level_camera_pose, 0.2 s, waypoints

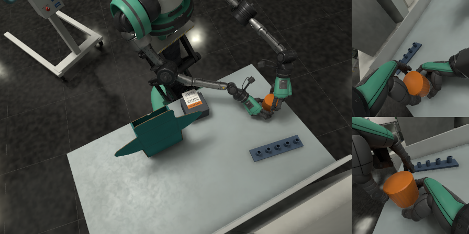R 377 1074 559, 80 57 18, 22 0 -98, 56, tips 15 13 125, 24 83 125, 6 84 125, -10 43 56, -22 42 51. L 381 995 556, 0 100 1, 6 -1 100, 74, tips 17 -3 124, 24 -98 127, 6 -88 125, -10 -41 58, -22 -40 52. Base. Camera 1099, -8 89 44, 100 9 0
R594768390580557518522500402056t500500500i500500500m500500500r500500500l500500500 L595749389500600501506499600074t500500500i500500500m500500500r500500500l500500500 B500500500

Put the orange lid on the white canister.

R594768390580557518522500402042t501538490i498479497m499480496l501499501 L595749389500600501467499594075t501500500i500501500m500499500r500500499l501500500
